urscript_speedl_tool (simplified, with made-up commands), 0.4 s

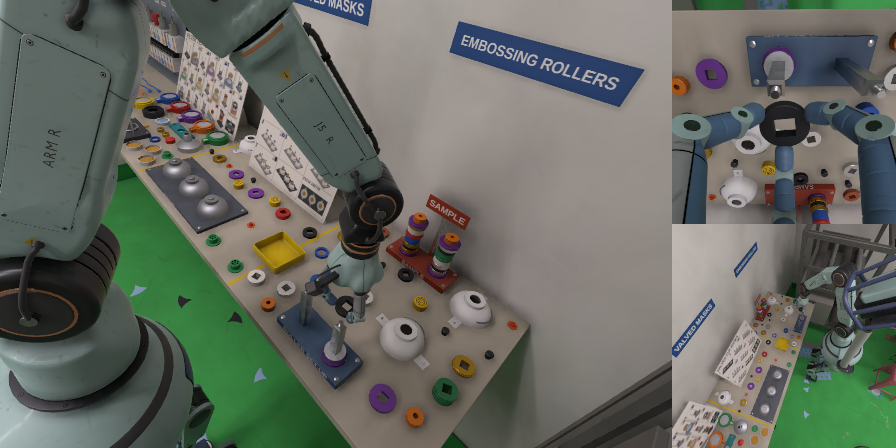R 80 504 370, 1 100 1, -21 0 98, 39, tips 0 -27 146, 24 14 146, -24 14 147. Base. Camera 678, 7 65 76, 99 -11 0

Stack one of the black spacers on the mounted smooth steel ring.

speedl(in_tool([0.025, -0.034, 0.012, 0.00, 0.01, 0.22]), a=5)
rq_move(211)
set_thumb([0.000, 0.000, 0.000])
set_index([0.004, 0.000, 0.004])
set_middle([-0.001, 0.001, 0.002])
set_base([0.000, 0.000, 0.000])
